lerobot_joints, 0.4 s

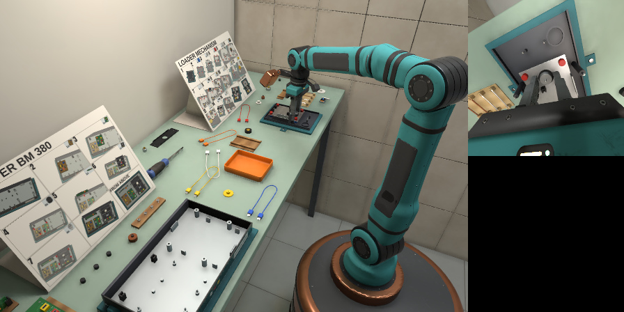R joints 9 -6 113 0 73 -26, 580 -84 894, 0 0 -100, -28 96 0, 31. Base. Camera -303 898 1613, 64 -49 -59, -60 -80 0
{"j1.pos": 9.1, "j2.pos": -5.8, "j3.pos": 112.7, "j4.pos": -0.1, "j5.pos": 72.9, "j6.pos": -25.5, "grip.pos": 28, "forward.pos": 0.0, "left.pos": 0.0, "turn_left.pos": 0.0}

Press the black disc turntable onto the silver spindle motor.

{"j1.pos": 4.0, "j2.pos": -5.9, "j3.pos": 109.3, "j4.pos": -0.1, "j5.pos": 76.4, "j6.pos": -20.4, "grip.pos": 28, "forward.pos": 0.1, "left.pos": 0.0, "turn_left.pos": 0.0}
